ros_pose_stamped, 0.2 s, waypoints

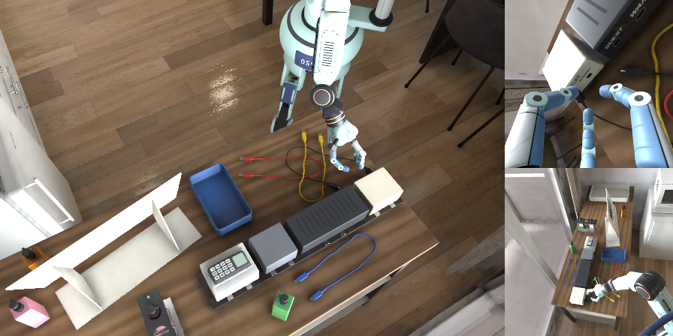R 535 223 81, 39 57 -72, -42 -59 -69, 38, tips 0 -26 145, 24 13 146, -24 13 146. Base. Camera 1274 105 1190, -49 -14 -86, -28 96 0
pose: {position: {x: 0.5355, y: 0.2235, z: 0.0814}, orientation: {x: -0.886, y: 0.279, z: -0.107, w: 0.356}}
gripper: {position: 0.0379}
thumb: {thumb_x: 0.0000, thumb_y: -0.0258, thumb_z: 0.1454}
index: {index_x: 0.0242, index_y: 0.0131, index_z: 0.1458}
middle: {middle_x: -0.0242, middle_y: 0.0132, middle_z: 0.1457}
base: {forward: 0.0000, left: 0.0000, turn_left: 0.000}

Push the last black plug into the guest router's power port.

pose: {position: {x: 0.5568, y: 0.2012, z: 0.0756}, orientation: {x: -0.902, y: 0.197, z: -0.072, w: 0.378}}
gripper: {position: 0.0426}
thumb: {thumb_x: 0.0000, thumb_y: -0.0295, thumb_z: 0.1464}
index: {index_x: 0.0253, index_y: 0.0143, index_z: 0.1462}
middle: {middle_x: -0.0258, middle_y: 0.0145, middle_z: 0.1465}
